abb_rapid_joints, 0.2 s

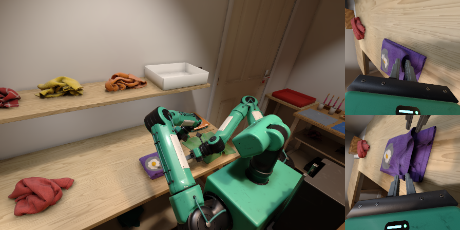R joints 111 32 -108 142 -141 47 -51, 413 40 57, 44 68 -58, 33 -73 -59, 16. L joints 120 -5 -121 85 110 -108 69, 547 29 63, 7 74 -67, -7 -67 -74, 14. Torso joints 391. Base. Camera -108 519 757, 69 -51 -51, -56 -82 7
T_ROB_R: MoveAbsJ [111.1,31.6,-107.9,142.1,-141.3,47.5,-51.5], vmax, fine, tool0;
T_ROB_R: g_MoveTo 15.8;
T_ROB_L: MoveAbsJ [120.0,-5.5,-121.0,85.5,109.8,-108.2,69.4], vmax, fine, tool0;
T_ROB_L: g_MoveTo 13.8;
Set_torso [391.2];
Set_base [0.0,0.0,0.0];

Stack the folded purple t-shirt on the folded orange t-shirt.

T_ROB_R: MoveAbsJ [115.9,32.3,-107.5,143.3,-135.1,48.1,-52.3], vmax, fine, tool0;
T_ROB_L: MoveAbsJ [123.0,-6.0,-121.4,84.4,113.3,-105.7,67.4], vmax, fine, tool0;
Set_base [-0.1,-0.2,0.0];
